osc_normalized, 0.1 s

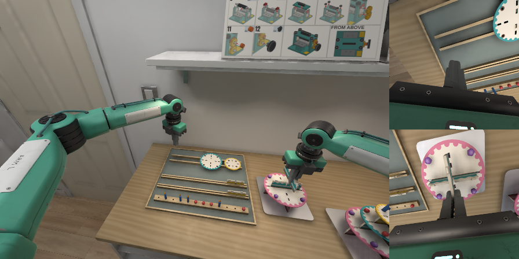R 564 -298 145, 0 0 -100, 0 -100 0, 3. L 704 196 149, -1 -1 -100, -46 -89 1, 0. Base. Camera 144 13 615, 82 13 -55, 15 -99 0

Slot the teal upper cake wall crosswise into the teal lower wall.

[-0.003, 0.000, -0.009, 0.000, 0.000, 0.000, 0.99, 0.000, 0.000, 0.000, 0.000, 0.000, 0.000, 0.99, 0.000, 0.000, 0.000]
